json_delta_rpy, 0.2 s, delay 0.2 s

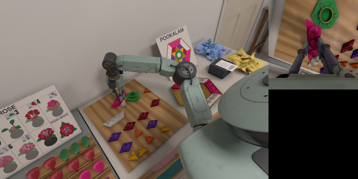R 743 191 90, 1 0 -100, -74 -67 -1, 27. Base. Camera 66 314 761, 69 -23 -68, -41 -90 -12

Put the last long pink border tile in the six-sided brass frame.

{"arm": {"position": {"x": -19.8, "y": -34.7, "z": -0.8}, "rotation": {"roll": 0.1, "pitch": 0.0, "yaw": 8.2}, "grip": 0.00}}
